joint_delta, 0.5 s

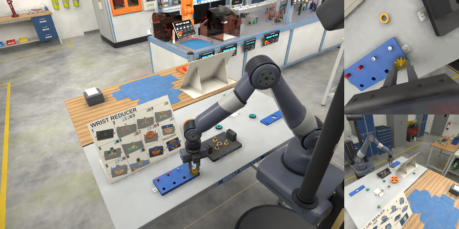R joints -59 45 84 0 51 74, 309 407 43, 0 -1 -100, -26 -97 0, 26. Torso joints 526. Base. Camera -291 805 834, 74 -38 -56, -51 -86 -8

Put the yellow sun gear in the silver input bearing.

R500501497500502500474
